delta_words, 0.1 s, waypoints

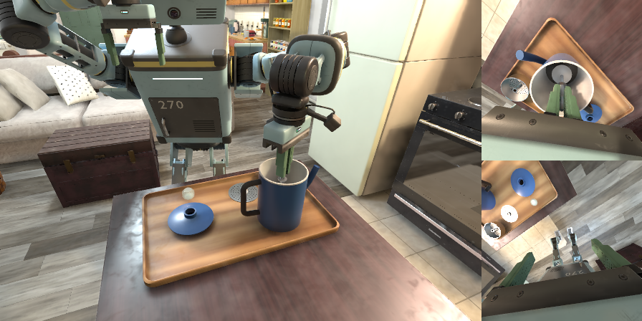R -263 111 680, 0 100 0, -100 0 1, 110. L 95 312 472, -1 100 1, -65 0 -76, 9. Base. Camera 1358, 0 52 85, 100 0 0

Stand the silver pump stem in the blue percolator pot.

R right 0 L down 36 tipaway 0 close 9 B500500500
